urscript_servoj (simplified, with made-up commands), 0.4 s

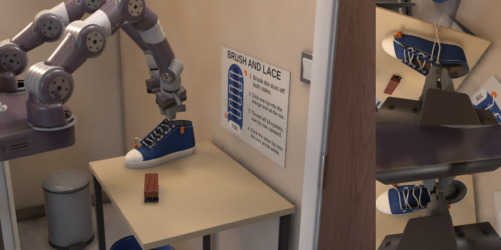R joints -9 49 0 102 71 25 -148, 536 -18 164, 25 45 -86, 96 -2 27, 2. L joints -15 53 -5 90 19 36 87, 537 21 169, 6 -21 -97, 100 -4 7, 12. Torso joints 790. Base. Camera -353 -1557 782, 50 80 -35, 85 -53 -1
right: servoj([-0.1652, 0.8529, 0.0003, 1.7811, 1.2470, 0.4430, -2.5864])
right: rq_move(250)
left: servoj([-0.2568, 0.9326, -0.0863, 1.5676, 0.3260, 0.6326, 1.5217])
left: rq_move(222)
set_torso([0.790])
set_base([0.000, 0.000, 0.0000])

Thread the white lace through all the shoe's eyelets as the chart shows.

right: rq_move(255)
left: servoj([-0.2552, 0.9349, -0.0843, 1.5674, 0.3335, 0.6299, 1.5082])
set_base([0.000, 0.000, 0.0002])
